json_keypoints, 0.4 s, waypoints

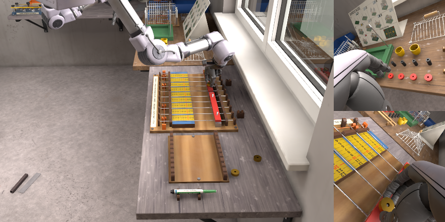R 495 -345 51, -1 -1 -100, 49 87 -1, 19, tips 14 31 124, 22 65 125, 5 63 124, -11 40 60, -27 38 55. L 487 386 190, 0 0 -100, -100 0 0, 96, tips 15 12 123, 26 -105 124, 5 -106 125, -16 -106 122, -40 -102 103. Base. Camera -522 -1240 743, 54 65 -53, 76 -65 -1
{"right": {"points": [495.9, -344.0, 170.7, 485.4, -361.8, 50.9, 504.2, -328.1, 50.5], "thumb": [13.6, 30.6, 123.6], "index": [22.1, 65.1, 124.9], "middle": [5.0, 63.3, 124.3], "ring": [-11.5, 40.3, 59.7], "little": [-27.1, 37.6, 54.7]}, "left": {"points": [487.1, 385.9, 310.3, 429.0, 386.1, 190.3, 545.0, 385.8, 190.2], "thumb": [15.0, 12.0, 123.1], "index": [25.9, -105.5, 124.4], "middle": [5.0, -106.2, 125.3], "ring": [-16.1, -106.3, 121.7], "little": [-39.7, -102.0, 103.2]}, "base": [0.0, 0.0, 0.000]}

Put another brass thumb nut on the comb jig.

{"right": {"points": [495.1, -344.2, 170.5, 482.9, -346.9, 50.6, 506.2, -342.6, 50.4], "thumb": [17.0, 43.4, 119.7], "index": [21.1, 56.4, 123.1], "middle": [5.0, 57.4, 122.5], "ring": [-11.5, 41.3, 56.7], "little": [-27.1, 38.6, 52.2]}, "left": {"points": [487.0, 385.9, 310.3, 428.9, 386.2, 190.3, 544.9, 386.0, 190.3], "index": [25.9, -105.4, 124.4]}, "base": [0.0, 0.1, 0.000]}
